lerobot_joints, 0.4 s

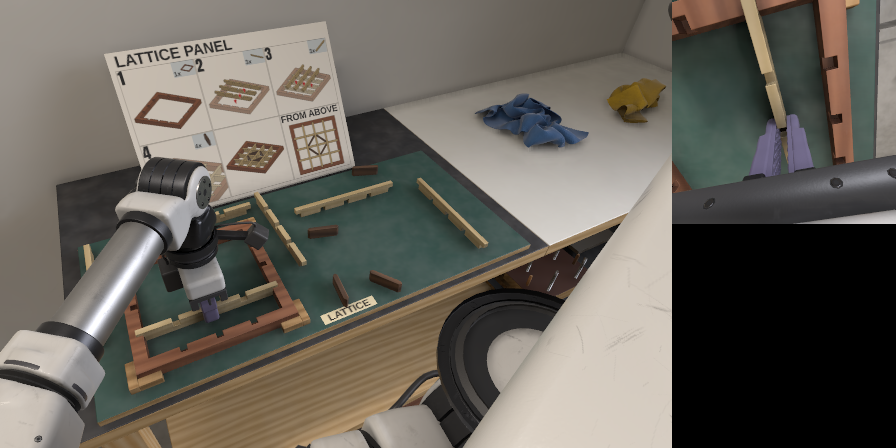R joints -67 94 84 123 83 93 53, 642 34 31, 0 0 -100, -94 33 0, 8. Torso joints 582. Camera 233 204 567, 51 -55 -67, -72 -69 2
{"j1.pos": -66.6, "j2.pos": 94.1, "j3.pos": 83.9, "j4.pos": 123.0, "j5.pos": 83.4, "j6.pos": 92.7, "j7.pos": 52.7, "grip.pos": 7, "t1.pos": 582.0}

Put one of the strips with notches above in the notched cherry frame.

{"j1.pos": -66.6, "j2.pos": 93.7, "j3.pos": 84.7, "j4.pos": 123.1, "j5.pos": 84.1, "j6.pos": 92.3, "j7.pos": 52.7, "grip.pos": 0, "t1.pos": 582.0}
